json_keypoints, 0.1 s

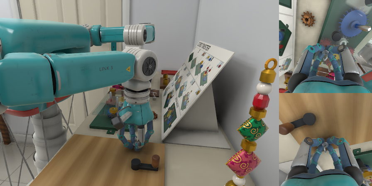R 484 -214 23, 0 0 -100, -58 82 0, 12, tips 0 -13 122, 12 0 122, 0 12 122, -13 0 122. L 406 25 73, 1 0 -100, -26 -97 0, 9, tips 0 11 121, 11 0 122, 0 -11 121, -12 0 121. Base. Camera 595 -604 314, -24 91 -34, 96 27 3
{"right": {"points": [483.8, -214.4, 142.6, 492.9, -227.0, 22.6, 474.5, -201.0, 22.7], "thumb": [0.0, -13.0, 121.8], "index": [12.4, 0.0, 121.6], "middle": [0.0, 12.3, 122.0], "ring": [-12.9, 0.0, 122.0]}, "left": {"points": [404.3, 25.6, 193.1, 401.7, 11.0, 73.1, 409.4, 39.4, 73.1], "thumb": [0.0, 11.4, 120.9], "index": [10.8, 0.0, 121.6], "middle": [0.0, -11.4, 121.3], "ring": [-12.0, 0.0, 121.4]}, "base": [0.0, 0.0, 0.000]}

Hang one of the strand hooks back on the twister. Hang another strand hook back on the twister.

{"right": {"points": [484.8, -214.5, 142.5, 490.3, -222.2, 22.5, 478.7, -205.9, 22.6], "thumb": [0.0, -3.6, 116.9], "index": [-0.6, -1.0, 114.7], "middle": [0.0, -0.1, 115.6], "ring": [0.2, -1.0, 115.0]}, "left": {"points": [405.1, 25.4, 186.7, 402.7, 16.1, 66.7, 407.9, 35.4, 66.7], "thumb": [0.0, -14.6, 100.1], "index": [-26.6, 0.0, 85.6], "middle": [0.0, 25.5, 86.5], "ring": [25.4, 0.0, 86.4]}, "base": [0.1, 0.0, 0.000]}
